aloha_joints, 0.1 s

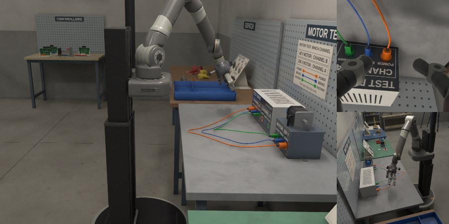R joints -51 30 -7 113 148 -22 167, 528 367 191, 43 6 -90, -14 99 0, 60, tips 0 -42 176, 30 125 157, 0 41 178, -30 125 156. Torso joints 852. Base. Camera 207 -1587 625, -3 95 -30, 100 4 1
[-0.885, 0.529, -0.118, 1.980, 2.583, -0.392, 2.912, 0.39, 0.000, -0.042, 0.176, 0.030, 0.125, 0.157, 0.000, 0.041, 0.178, -0.030, 0.125, 0.156, 0.852, 0.000, 0.000, 0.000]

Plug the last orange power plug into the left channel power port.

[-0.867, 0.522, -0.096, 1.979, 2.603, -0.409, 2.896, 0.39, 0.000, -0.042, 0.176, 0.030, 0.125, 0.157, 0.000, 0.040, 0.178, -0.030, 0.125, 0.157, 0.852, 0.000, 0.000, 0.000]
